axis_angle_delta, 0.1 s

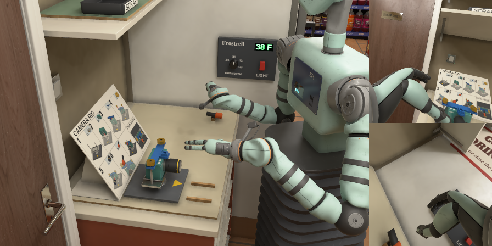R 253 -495 182, -15 -64 -75, 5 -77 64, 44, tips 13 11 104, 18 68 105, 4 68 105. L 434 88 294, 26 -86 -45, -95 -16 -25, 81, tips 13 10 103, 18 -89 104, 3 -89 105. Base. Camera 695 1130 952, -17 -86 -48, -98 20 -1

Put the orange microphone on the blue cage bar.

right position: -1.5 -3.3 -4.0; rotation: 0.57 -0.46 -0.68 13.6; thumb: 0.0 0.0 0.0; index: 0.0 0.0 0.0; middle: 0.0 0.0 0.0
left position: 0.0 0.0 0.0
base: 0.0 0.0 0.0
